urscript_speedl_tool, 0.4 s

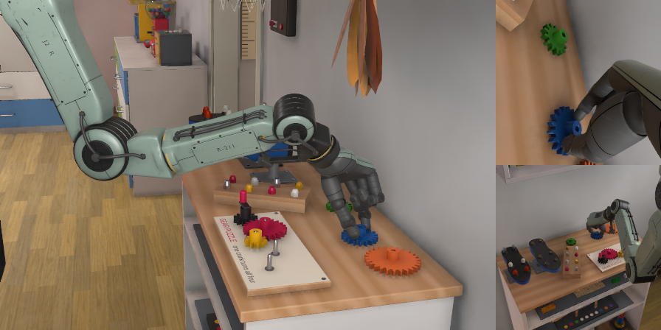R 215 479 1086, 32 92 -23, 60 -1 80, 13, tips 19 34 150, 20 81 151, 8 52 89, -14 48 80. Base. Camera 508, 0 32 95, 100 -1 0

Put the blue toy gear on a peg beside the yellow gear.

speedl(in_tool([-0.009, -0.019, -0.044, 0.00, 0.00, 0.00]), a=5)
rq_move(255)
set_thumb([0.000, 0.033, -0.009])
set_index([0.003, -0.033, -0.009])
set_middle([0.000, 0.000, -0.015])
set_ring([0.000, 0.000, -0.011])
set_base([0.000, 0.000, 0.000])
